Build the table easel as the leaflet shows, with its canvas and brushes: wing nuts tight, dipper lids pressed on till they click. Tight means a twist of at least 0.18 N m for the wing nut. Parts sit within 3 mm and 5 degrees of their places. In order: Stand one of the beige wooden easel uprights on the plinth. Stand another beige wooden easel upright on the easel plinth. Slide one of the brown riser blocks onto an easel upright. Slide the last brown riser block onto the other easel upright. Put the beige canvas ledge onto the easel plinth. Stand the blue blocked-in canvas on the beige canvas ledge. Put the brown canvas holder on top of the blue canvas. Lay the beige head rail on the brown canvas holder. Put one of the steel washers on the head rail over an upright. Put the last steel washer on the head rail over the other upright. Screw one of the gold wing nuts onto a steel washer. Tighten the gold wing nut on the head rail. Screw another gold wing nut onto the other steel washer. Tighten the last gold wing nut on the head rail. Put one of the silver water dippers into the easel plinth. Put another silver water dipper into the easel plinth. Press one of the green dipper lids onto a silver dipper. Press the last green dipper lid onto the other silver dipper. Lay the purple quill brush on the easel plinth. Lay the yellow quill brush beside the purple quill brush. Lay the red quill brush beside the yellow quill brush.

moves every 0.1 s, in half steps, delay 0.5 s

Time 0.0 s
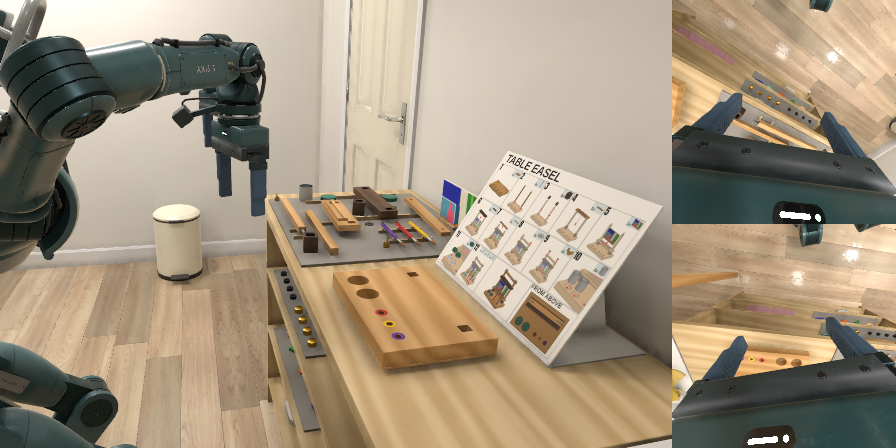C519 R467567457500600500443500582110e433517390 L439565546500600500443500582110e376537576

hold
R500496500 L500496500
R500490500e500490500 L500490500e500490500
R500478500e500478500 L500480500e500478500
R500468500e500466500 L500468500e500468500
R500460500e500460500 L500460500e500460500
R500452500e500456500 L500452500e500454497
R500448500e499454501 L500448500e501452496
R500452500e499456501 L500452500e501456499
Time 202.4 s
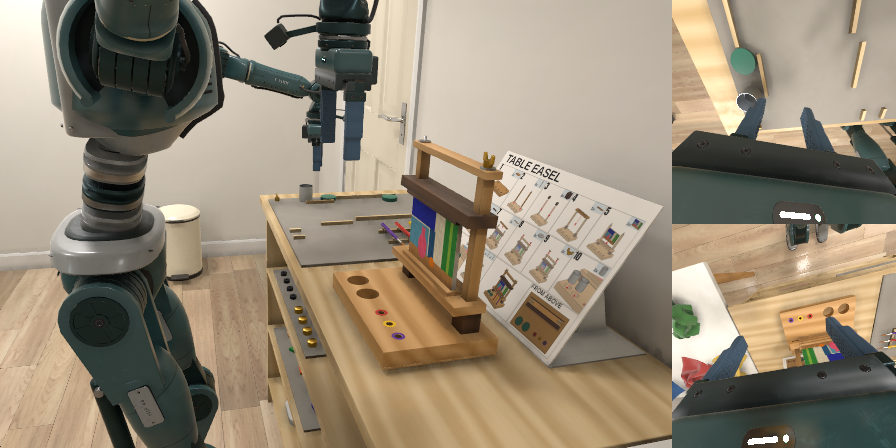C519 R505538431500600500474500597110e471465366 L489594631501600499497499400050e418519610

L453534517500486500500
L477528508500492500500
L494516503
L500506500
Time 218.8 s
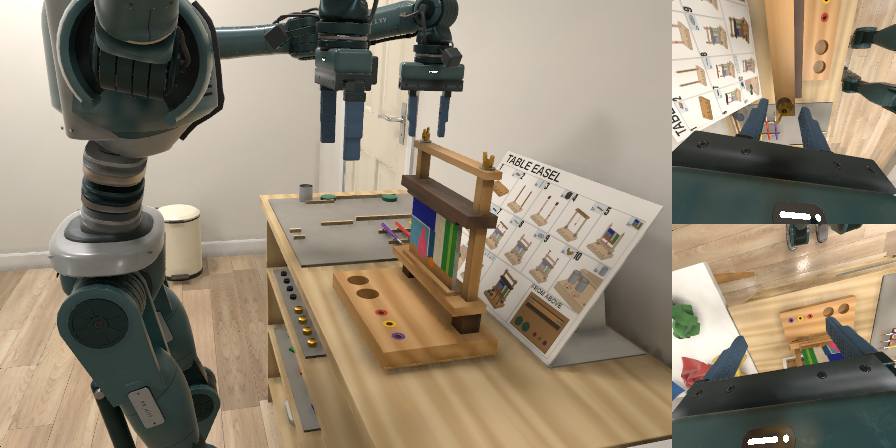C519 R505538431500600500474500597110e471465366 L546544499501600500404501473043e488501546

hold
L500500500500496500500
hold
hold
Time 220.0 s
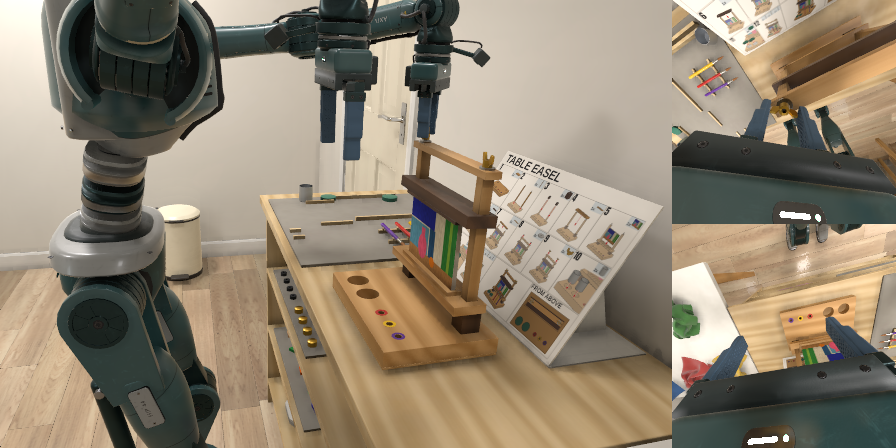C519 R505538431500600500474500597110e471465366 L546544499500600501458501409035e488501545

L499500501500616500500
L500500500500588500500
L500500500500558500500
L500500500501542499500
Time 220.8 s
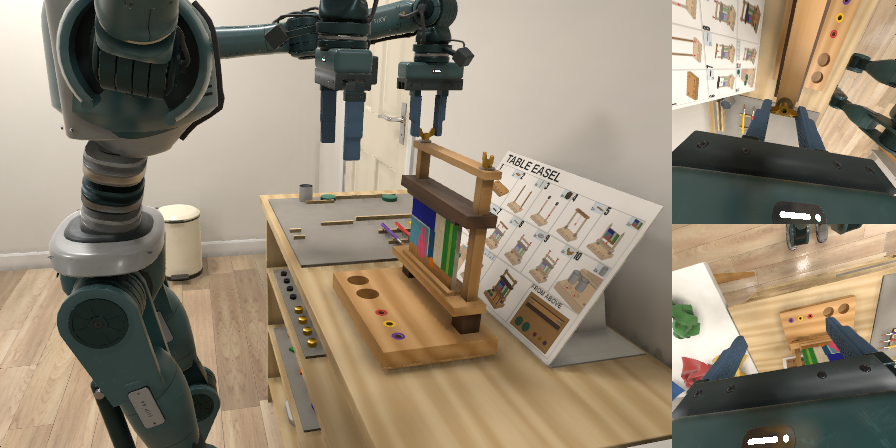C519 R505538431500600500474500597110e471465366 L546544499501600499401501488034e488501547

L500500500500602500500
L500500500501618499500
L500500500501622499500
L500500500500622500500
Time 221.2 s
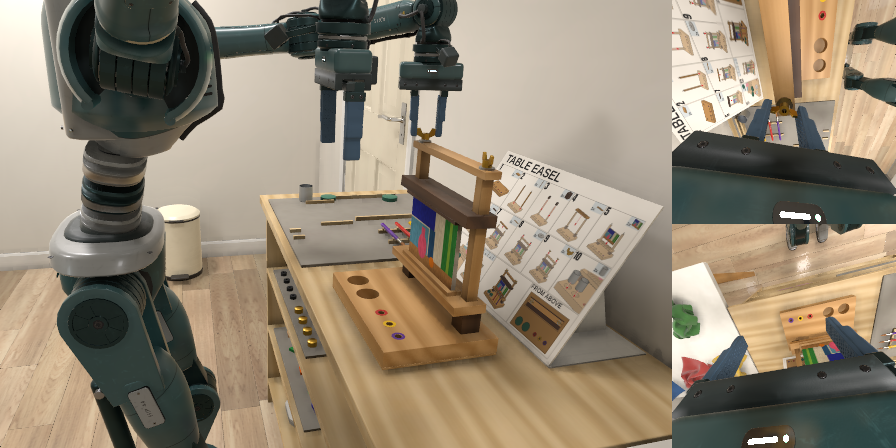C519 R505538431500600500474500597110e471465366 L546544499501600499401501515034e487501547

L500500500500620500500
L500500500500622500500
L500500500501614499500
L500500500501570499500
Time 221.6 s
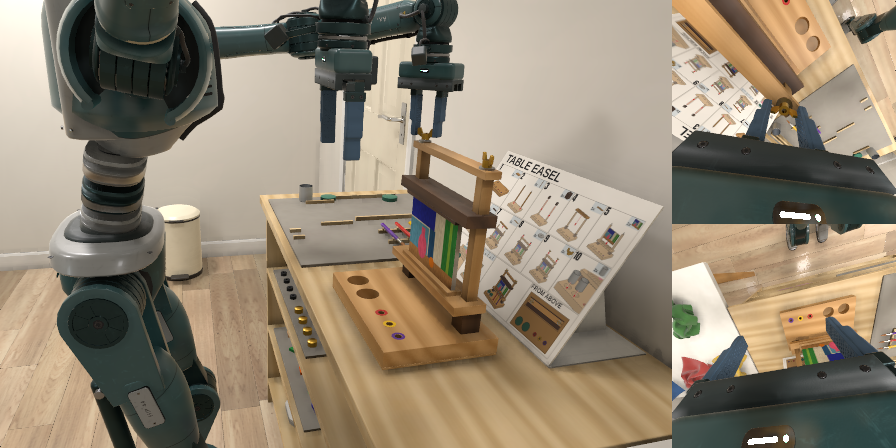C519 R505538431500600500474500597110e471465366 L546544499501600498447502585034e488501547

L500500500500526500500
hold
hold
L500500500500496500515
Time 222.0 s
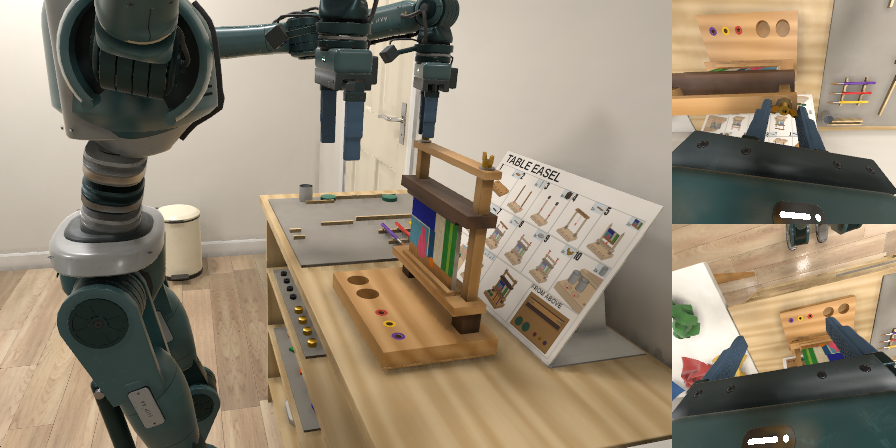C519 R505538431500600500474500597110e471465366 L546544499499600498531502595034e488501546

L500500500500484500509
L500500500500448500500
L500500500500410500500
L500500500500388500500
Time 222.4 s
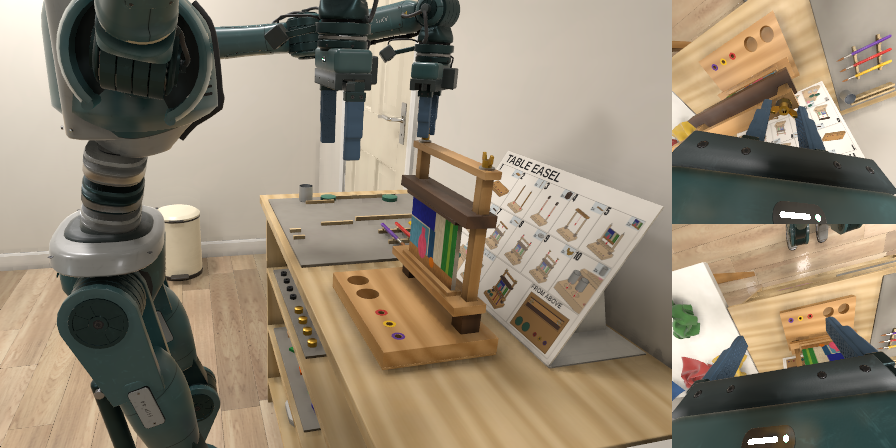C519 R505538431500600500474500597110e471465366 L546544499499600498542502591034e488501546

L500500500500382500500
L500500500500380500500
L500500500500380500500
L500500500500378500500e501506499
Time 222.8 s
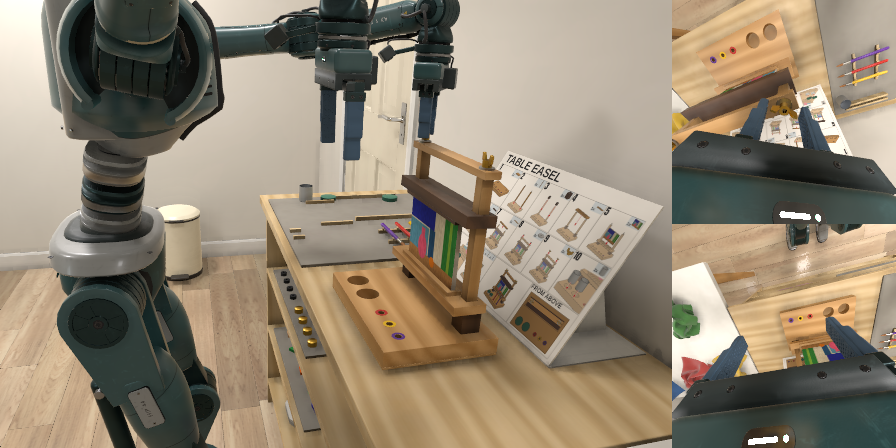C519 R505538431500600500474500597110e471465366 L546544499500600498506502600043e488501546

L500500500500380500500
L500500500500380500500
L500500500500380500500
L500500500500378500500
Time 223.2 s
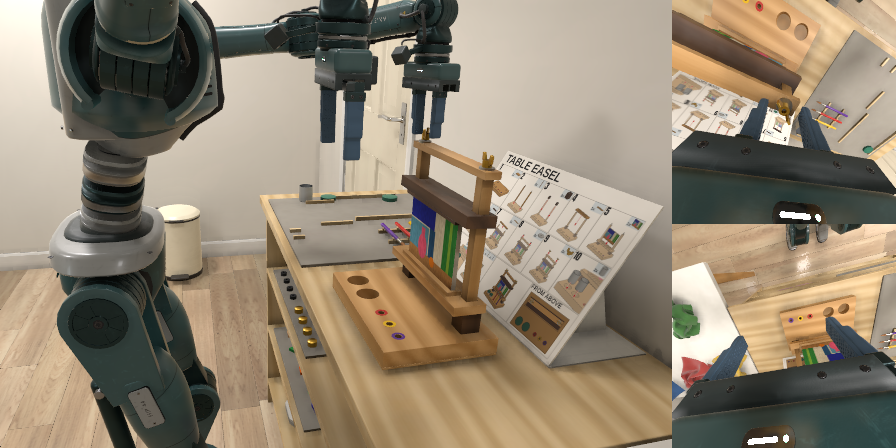C519 R505538431500600500474500597110e471465366 L546544499501600499427502568043e487501547

L500500500500378500500
L500498500500378500500
L500498500500388500500
L500500500500430500500
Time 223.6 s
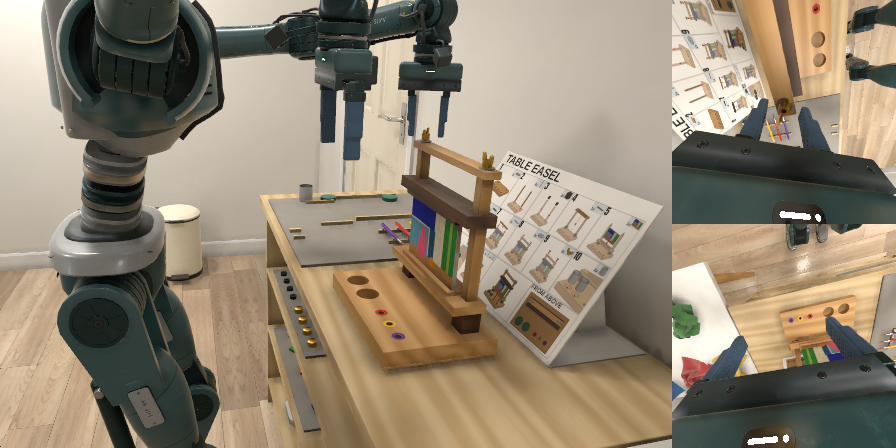C519 R505538431500600500474500597110e471465366 L546544499501600500400501497043e488501546

L500502500500474500500
hold
L500500500
L500500500500500500480
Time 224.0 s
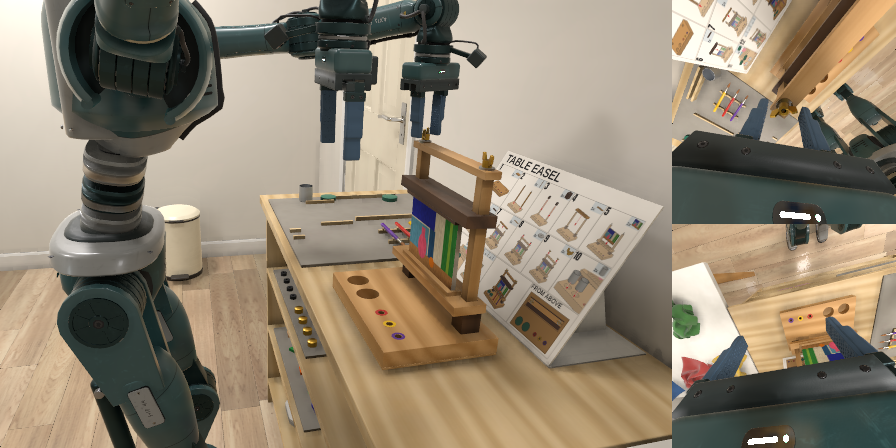C519 R505538431500600500474500597110e471465366 L546544499500600501440501420043e488501545

hold
hold
hold
L500500500500508500500
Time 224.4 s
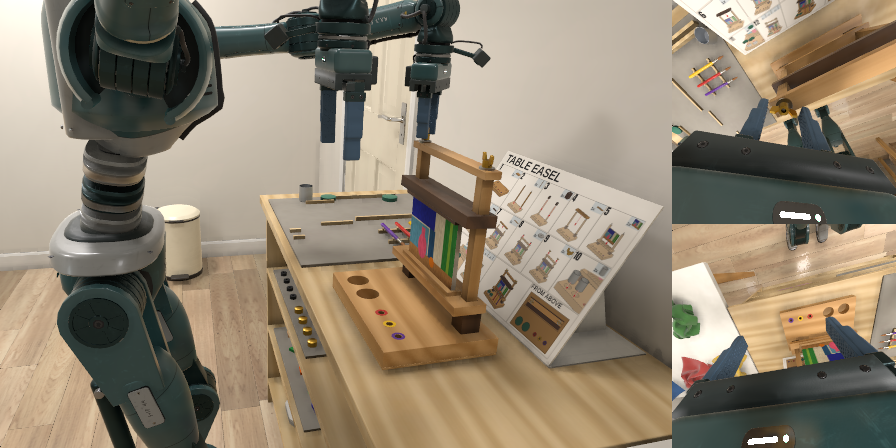C519 R505538431500600500474500597110e471465366 L546544499500600501458501409043e488501545

L500500500500550500500
L500500500500596500500
L500500500500618500500
L500500500499620499500
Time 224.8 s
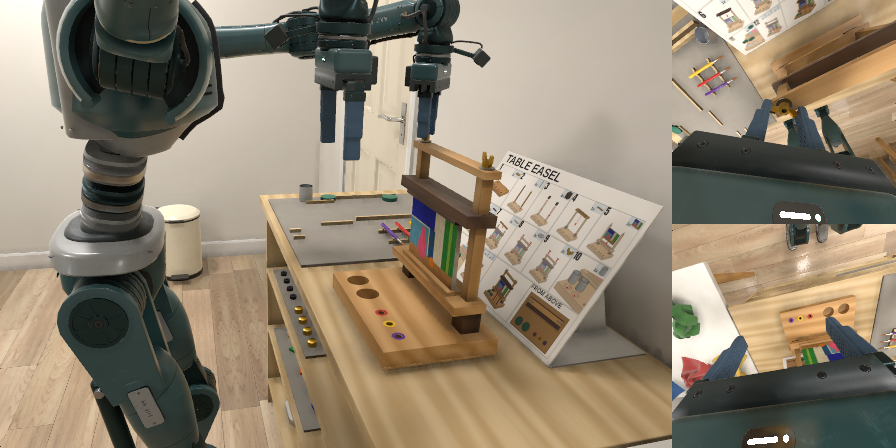C519 R505538431500600500474500597110e471465366 L546544499500600501458501409034e488501545

L500500500499620499500
L500500500500620500500
L501500501501622499500
L500500500501622499500
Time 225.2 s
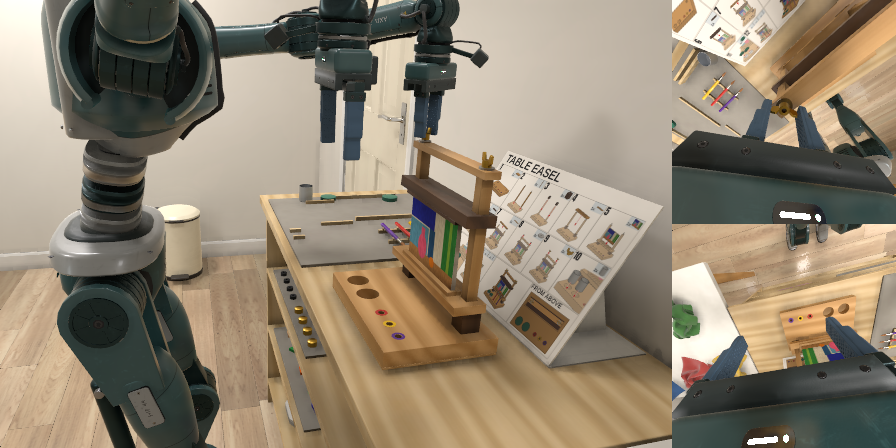C519 R505538431500600500474500597110e471465366 L546544499501600501415501448034e488501545

L500500500501620499500
L500500500500620500500
L500500500500622500500
L499500501500622500500
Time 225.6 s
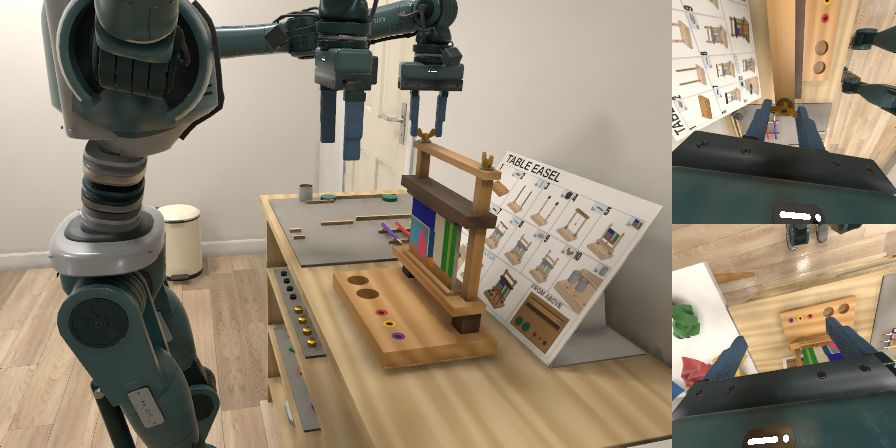C519 R505538431500600500474500597110e471465366 L546544499501600499403501523034e488501547

L499500501500622500500
L501500501500612500500
L501500501500570500500
L500500500500526500500
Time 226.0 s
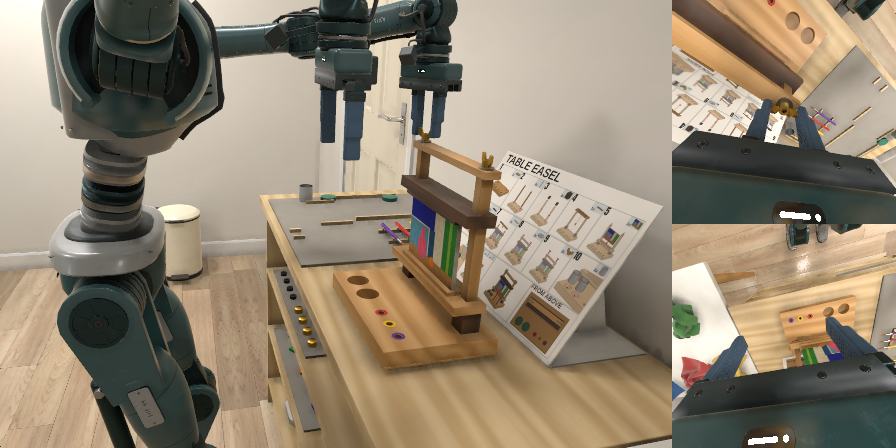C519 R505538431500600500474500597110e471465366 L546544499501600498467502594034e488501547

hold
hold
L499500501500496500514
L499500501500488500509
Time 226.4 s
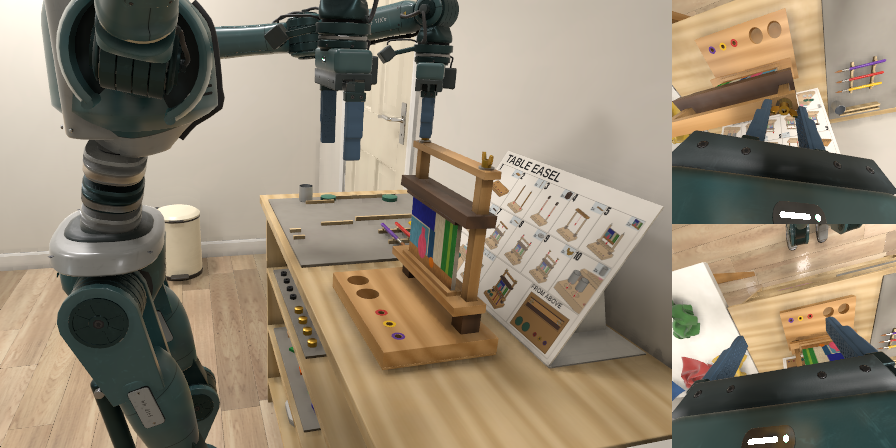C519 R505538431500600500474500597110e471465366 L546544499499600497540503592034e488501546

L500500500500456500500
L501500499500422500500
L500500500500402500500
L500500500500396500500
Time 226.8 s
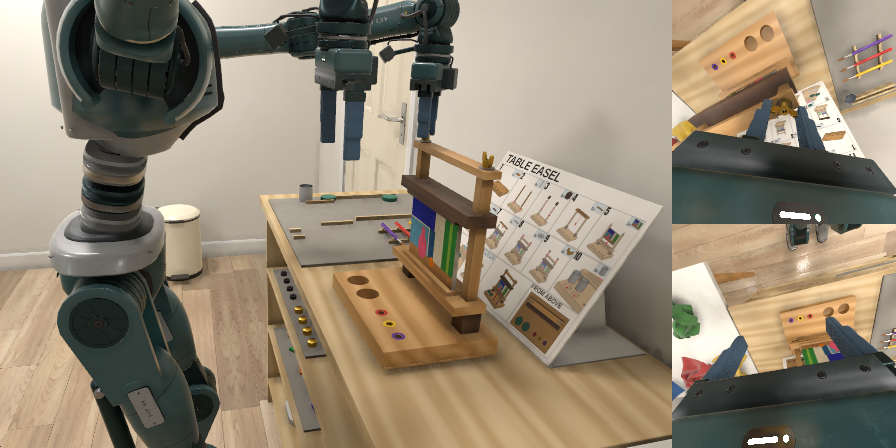C519 R505538431500600500474500597110e471465366 L546544499500600498540502592041e488501546

L500500500500394500500
L500500500500394500500
L500500500500394500500
L500500500500394500500e500506500
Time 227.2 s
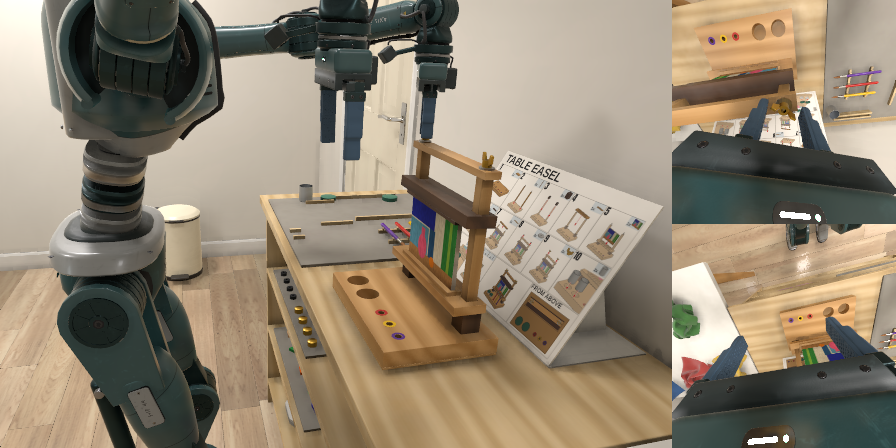C519 R505538431500600500474500597110e471465366 L546544499501600498483502599043e487501547

L500500500500394500500
L500500500500394500500
L500500500500394500500
L500500500500394500500
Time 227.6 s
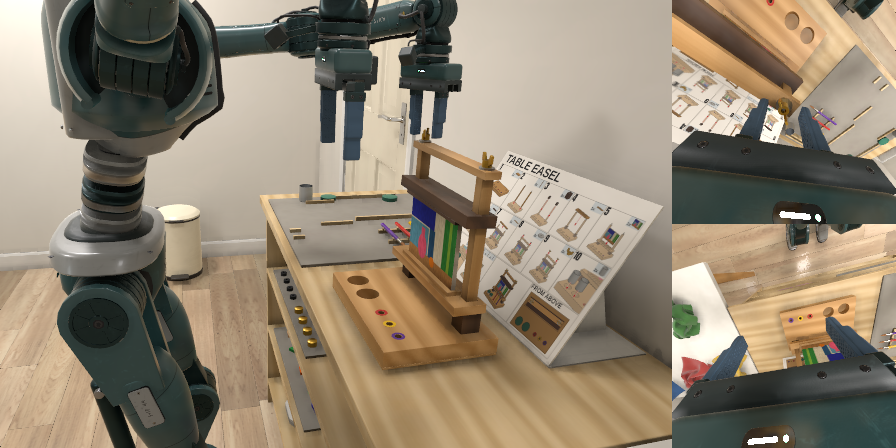C519 R505538431500600500474500597110e471465366 L546544499501600499424502565043e487501547

L500500500500394500500
L500500500499394499500
L500500500499394499500
L500500500500402500500
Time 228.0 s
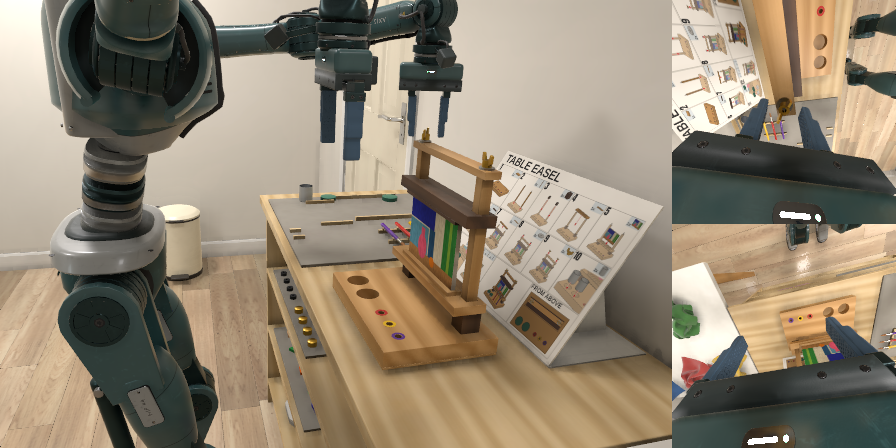C519 R505538431500600500474500597110e471465366 L546544499501600500402501482043e488501546

L500500500500436500500
hold
hold
hold
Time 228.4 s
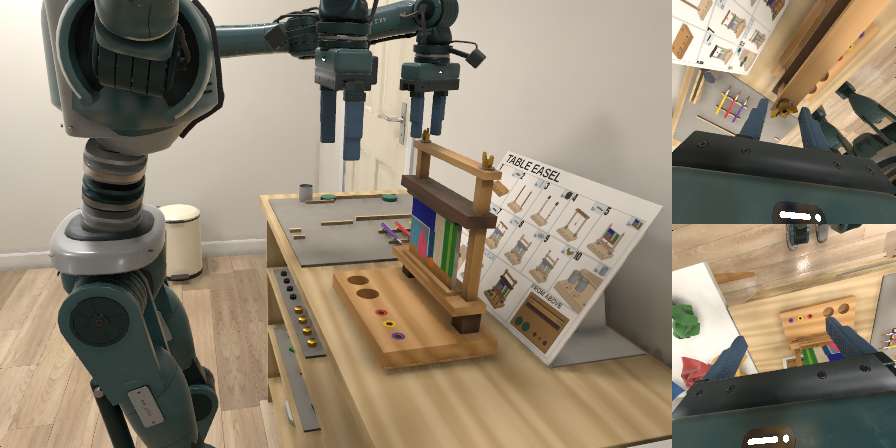C519 R505538431500600500474500597110e471465366 L546544499501600501435501424043e488501546

L500500500500500500480
hold
hold
hold
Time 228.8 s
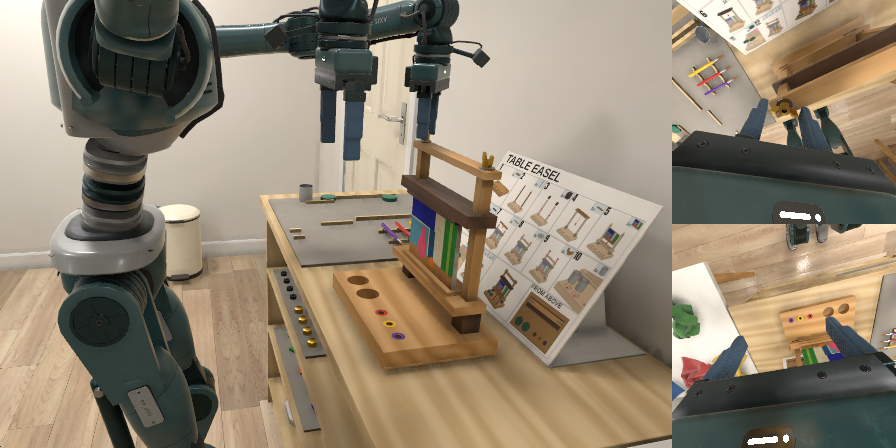C519 R505538431500600500474500597110e471465366 L546544499501600501459501409043e488501545

L500500500500528500500
L500500500500574500500
L500500500500608500500
L500500500500620500500
L500500500500620500500
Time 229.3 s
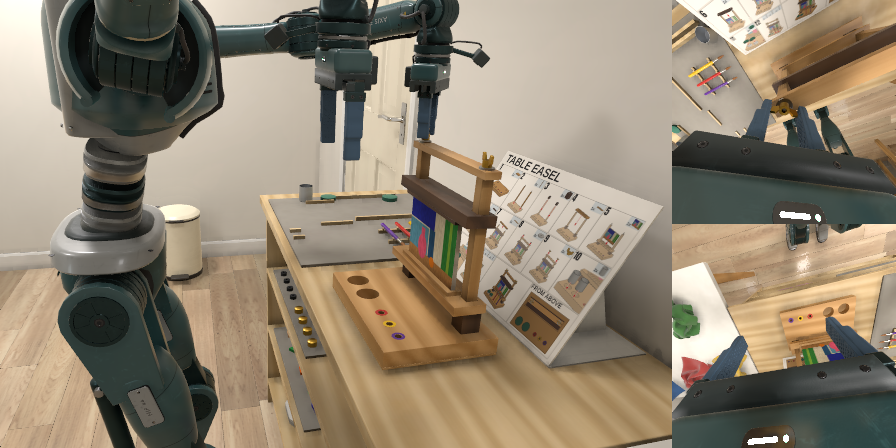C519 R505538431500600500474500597110e471465366 L546544499501600501459501409035e488501545

L500500500500620500500
L500500500500622500500
L500500500500622500500
L500500500500620500500
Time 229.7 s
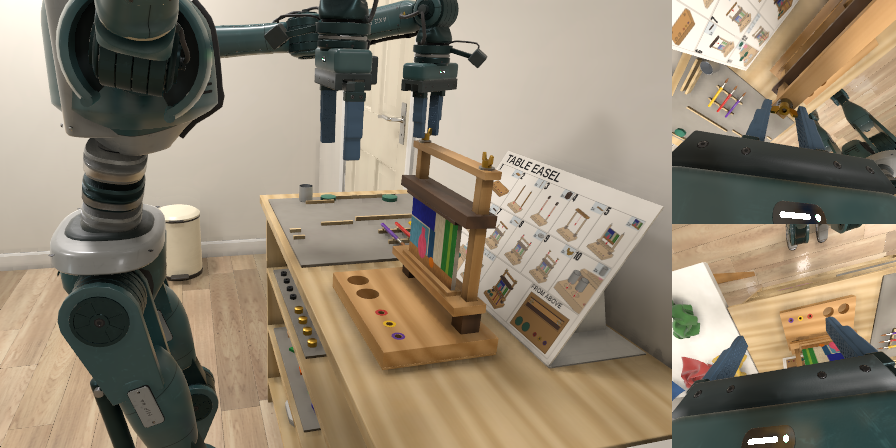C519 R505538431500600500474500597110e471465366 L546544499501600500410501456034e488501546

L500500500500620500500
L500500500500622500500
L500500500500622500500
L500500500500622500500
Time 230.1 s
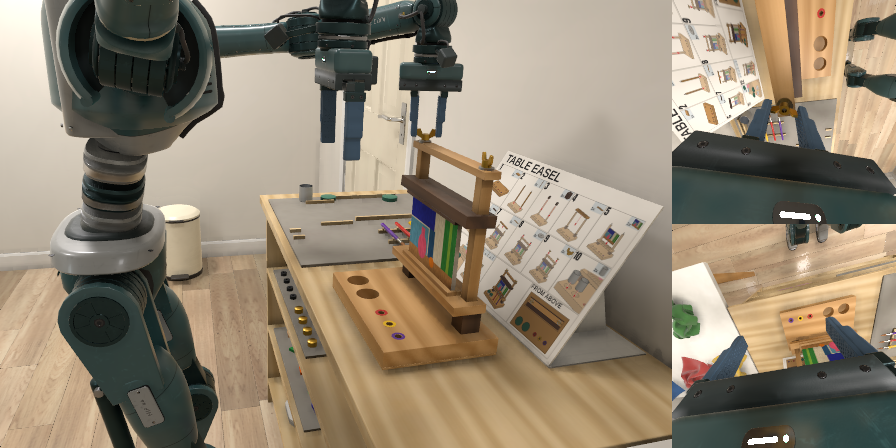C519 R505538431500600500474500597110e471465366 L546544499501600499410502543034e488501547

L500500500500622500500
L500500500500596500500
L499500501500548500500
hold
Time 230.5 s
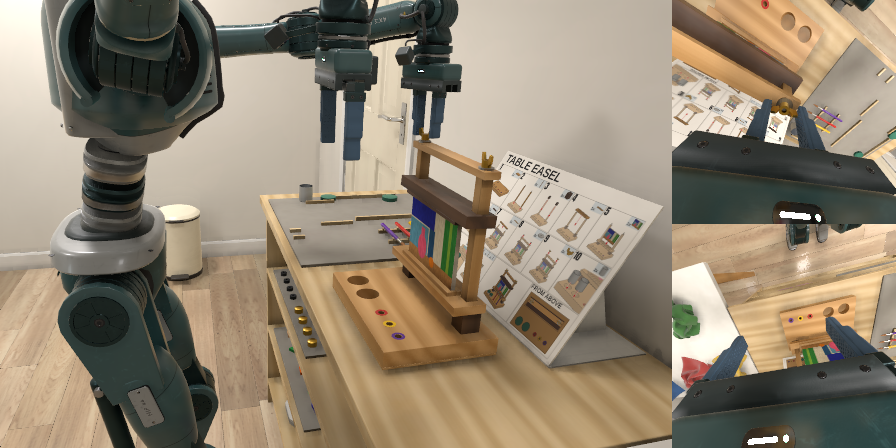C519 R505538431500600500474500597110e471465366 L546544499500600498466502594034e488501546

hold
L501500501500496500514
L501500501500486500509
L500500500500454500500
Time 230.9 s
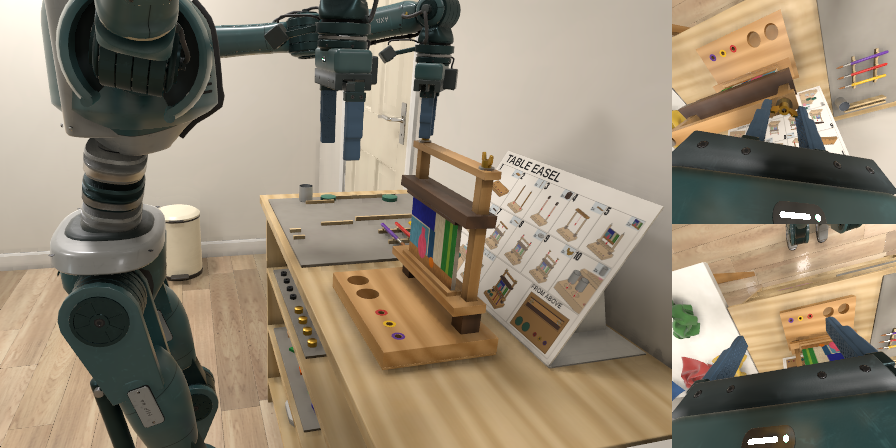C519 R505538431500600500474500597110e471465366 L546544499499600498540502592034e488501546

L500500500500420500500
L500500500500402500500
L500500500500396500500
L500500500500394500500e499508504
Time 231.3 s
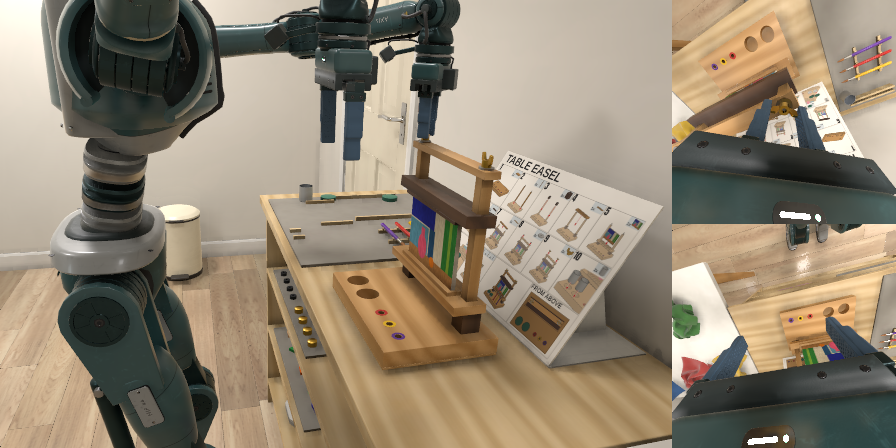C519 R505538431500600500474500597110e471465366 L546544499499600498539502592041e488501546

L500500500500392500500
L500500500500392500500
L500500500500394500500
L500500500500394500500
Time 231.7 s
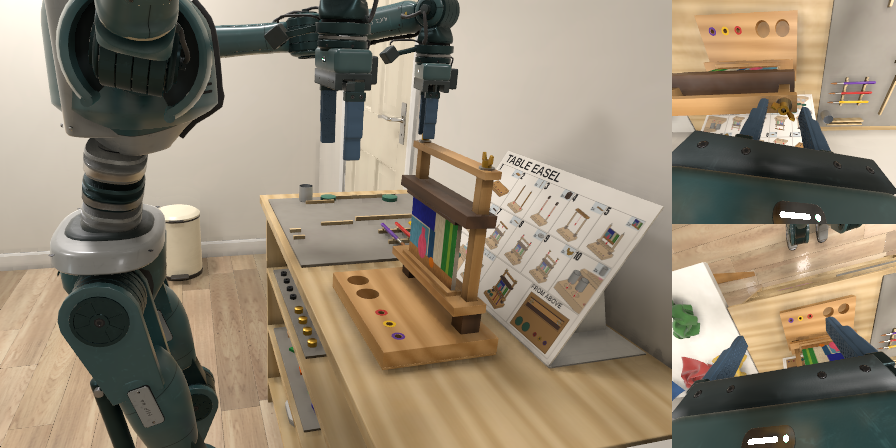C519 R505538431500600500474500597110e471465366 L546544499500600498481502598043e488501546

L500500500500392500500
L500500500500392500500
L500500500500394500500
L500500500500394500500
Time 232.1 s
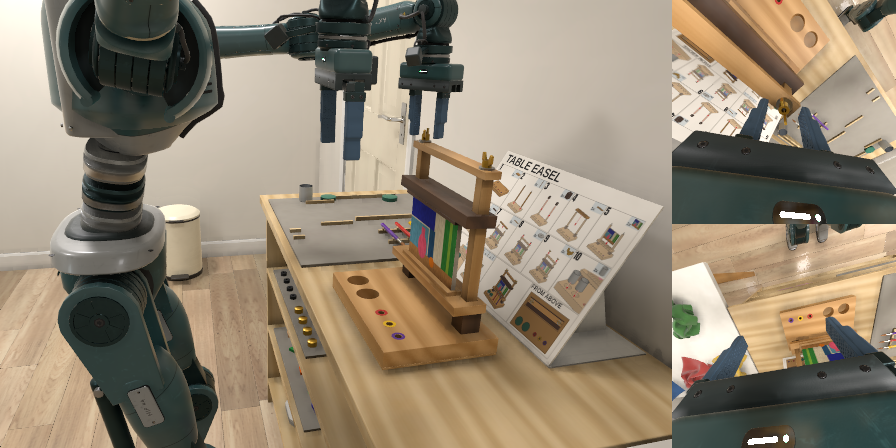C519 R505538431500600500474500597110e471465366 L546544499501600499417502555043e488502547

L500500500500394500500
L500500500500392500500
L500500500500400500500
L500500500500436500500
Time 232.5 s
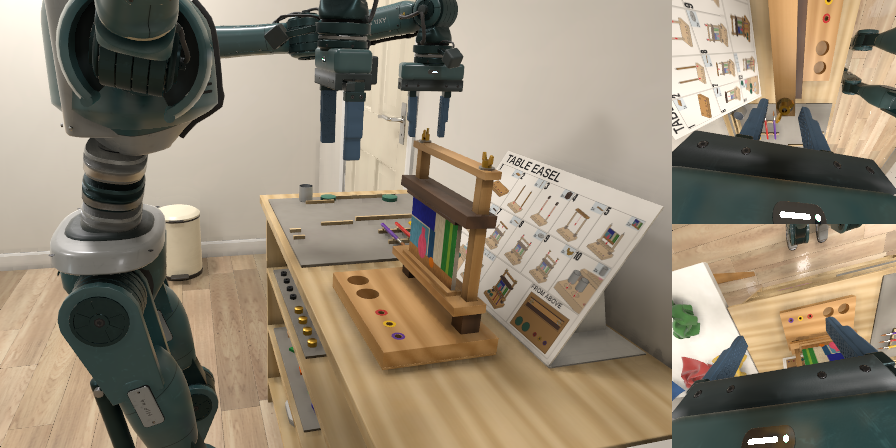C519 R505538431500600500474500597110e471465366 L546544499501600500402501479043e488501546

hold
hold
hold
L500500500500500500480
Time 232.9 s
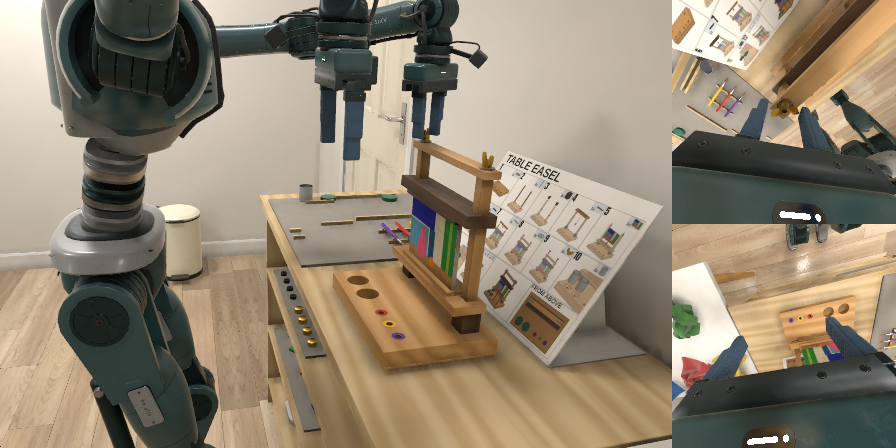C519 R505538431500600500474500597110e471465366 L546544499501600501446501416043e488501545

hold
hold
hold
hold
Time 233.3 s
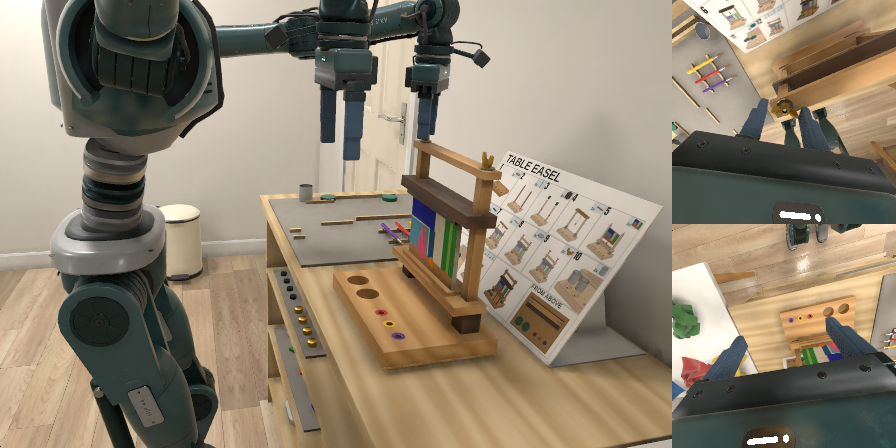C519 R505538431500600500474500597110e471465366 L546544500500600501462501407043e488501545

hold
L500500500500528500500
L500500500500574500500
L500500500500608500500
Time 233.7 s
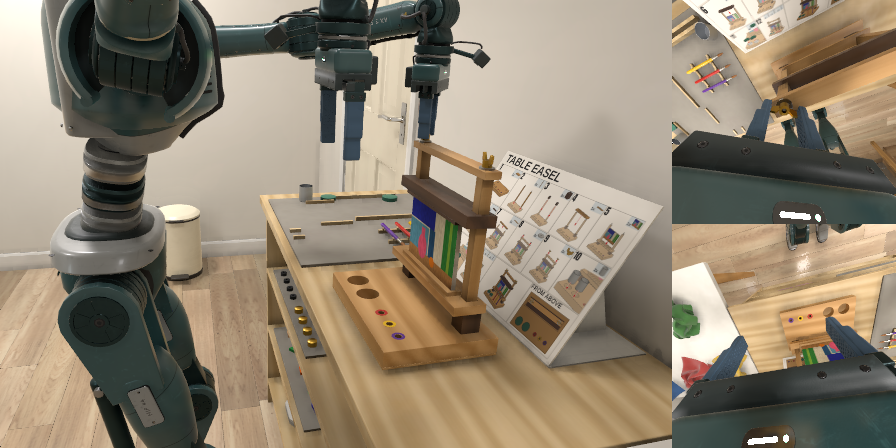C519 R505538431500600500474500597110e471465366 L546544499500600501462501407034e488501545

L500500500500620500500
L500500500500604500500
L500500500500572500500
L500500500500548500500
L500500500500540500500
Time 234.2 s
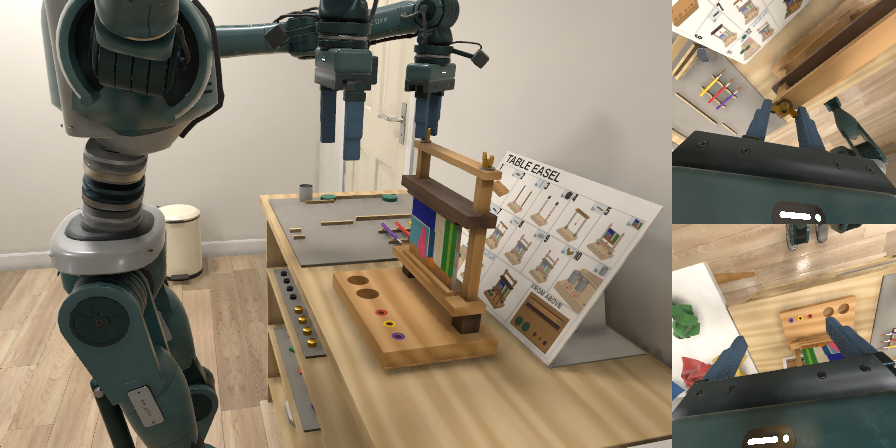C519 R505538431500600500474500597110e471465366 L546544499501600500418501443034e488501546

L500500500500540500500
L500500500500540500500
L500500500500558500500
L500500500500590500500
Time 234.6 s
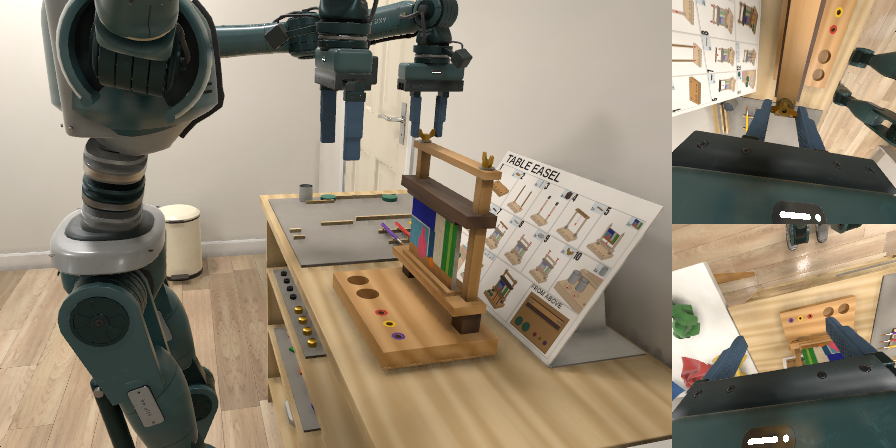C519 R505538431500600500474500597110e471465366 L546544499501600500401501487034e488501546

L500500500500612500500
L500500500500618500500
L500500500500620500500
L499500501500622500500
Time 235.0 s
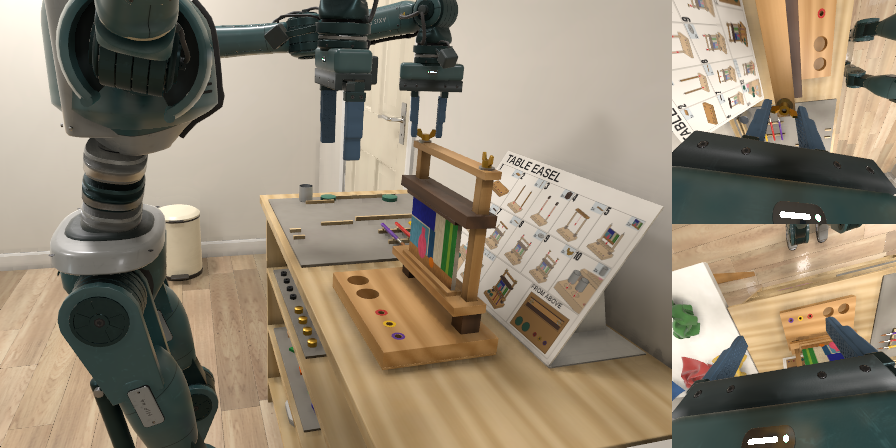C519 R505538431500600500474500597110e471465366 L546544499501600499402501522034e488501546

L499500501500622500500
L500500500500622500500
L500500500500594500500
L500500500500546500500
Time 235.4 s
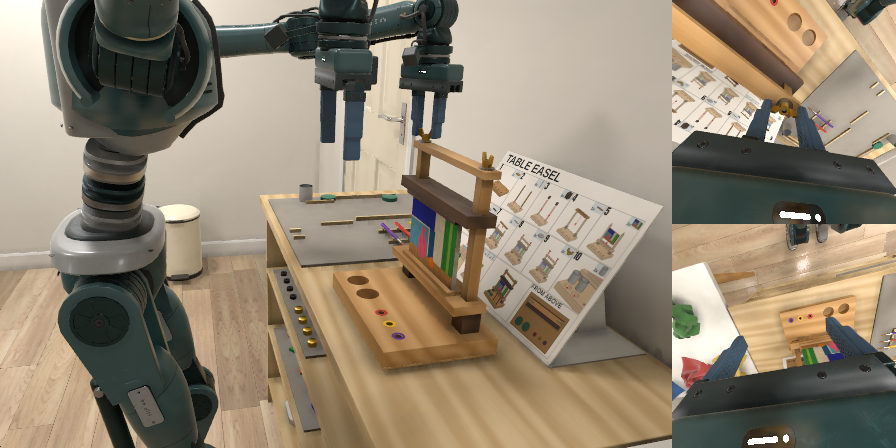C519 R505538431500600500474500597110e471465366 L546544499500600498463502593034e488501546

hold
hold
hold
hold
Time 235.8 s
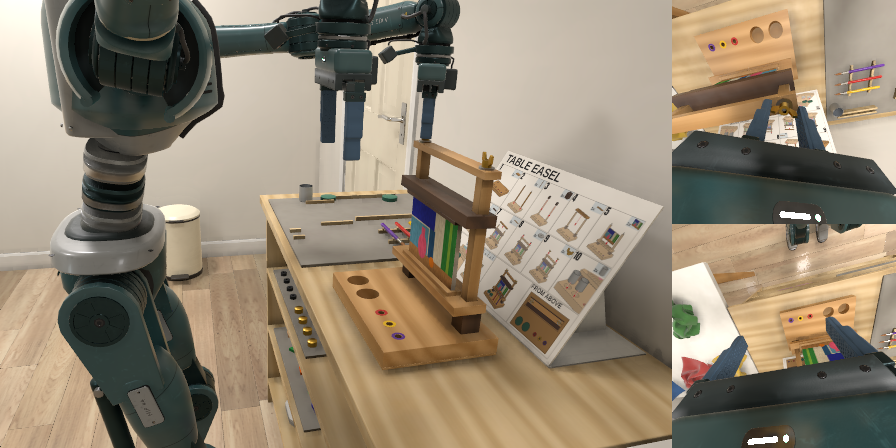C519 R505538431500600500474500597110e471465366 L546544499499600498533502594034e488501546

L499500501
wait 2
L500500503500496500515
L500500503500486500509
L500500500500450500500
L499500499500410500500
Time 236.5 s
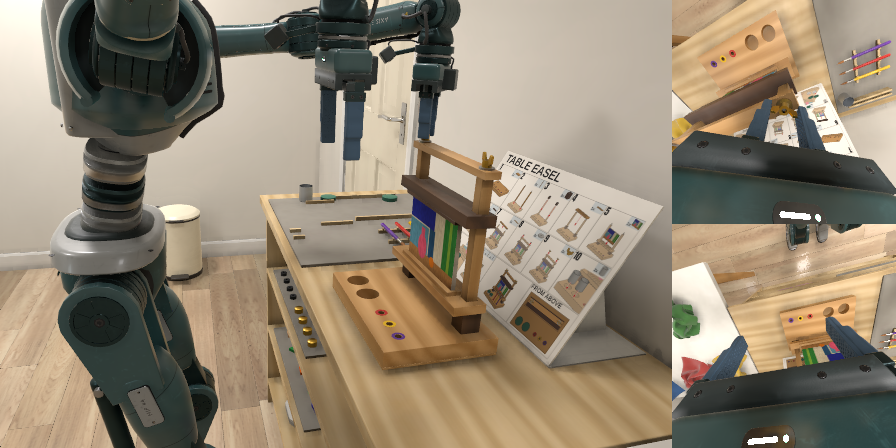C519 R505538431500600500474500597110e471465366 L546544499499600498538502593034e488501546

L499500499500388500500
L500500500500382500500e500504503
L501500501500380500500
L500500500500380500500
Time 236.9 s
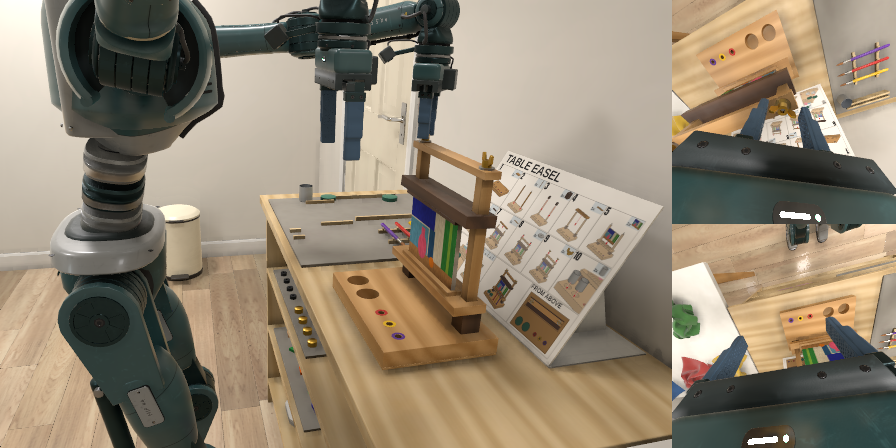C519 R505538431500600500474500597110e471465366 L546544500499600498529502596043e488501546

L500500500500380500500
L500500500500380500500
L500500500500380500500
L500498500500380500500
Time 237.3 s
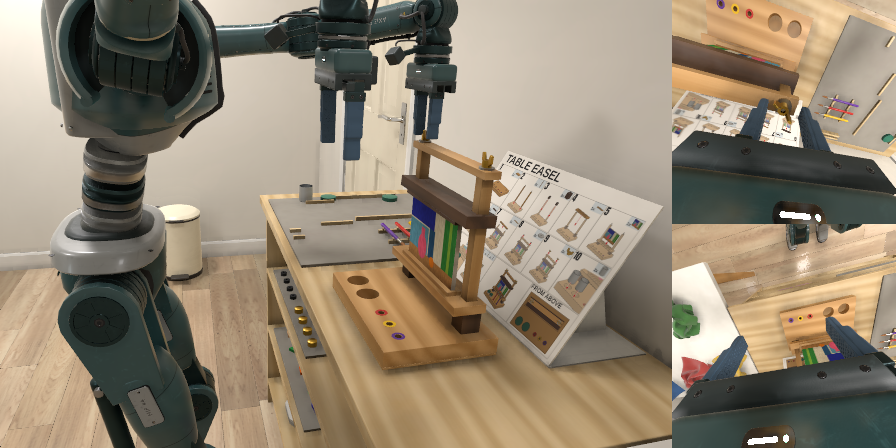C519 R505538431500600500474500597110e471465366 L546544500501600498450502586043e488502547

L500500500500380500500
L500500500500378500500
L500500500500378500500
L500500500500388500500
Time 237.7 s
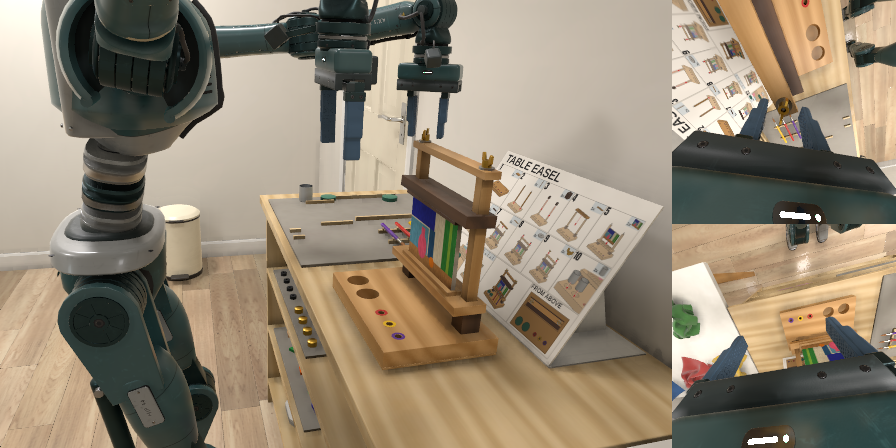C519 R505538431500600500474500597110e471465366 L546544500501600500400501504043e488501547

L500500500500430500500
L500500500500474500500
hold
hold
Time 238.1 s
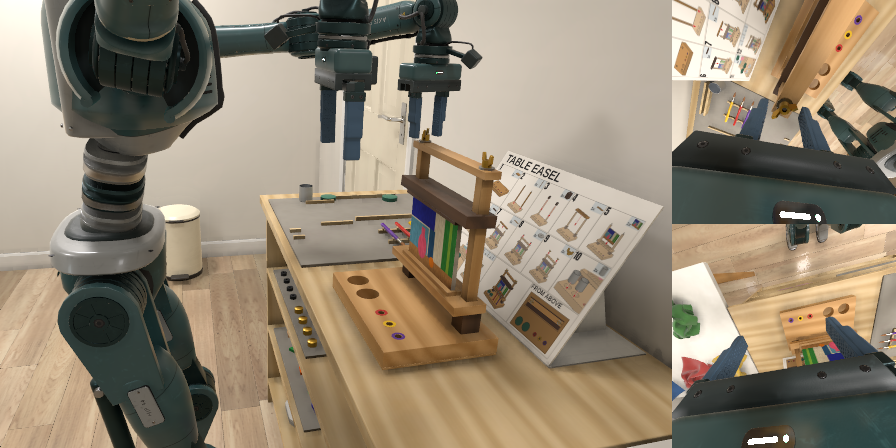C519 R505538431500600500474500597110e471465366 L546544500501600501435501424043e488501546

L500500500500500500480
hold
hold
hold
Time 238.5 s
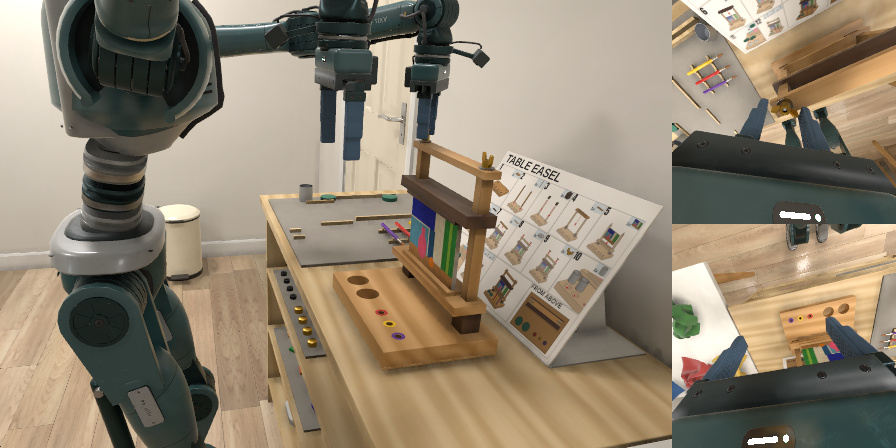C519 R505538431500600500474500597110e471465366 L546544500500600501461501408043e488501546

L501500501500508500500
L501500501500550500500
L500500500501596499500
L500500500501618499500
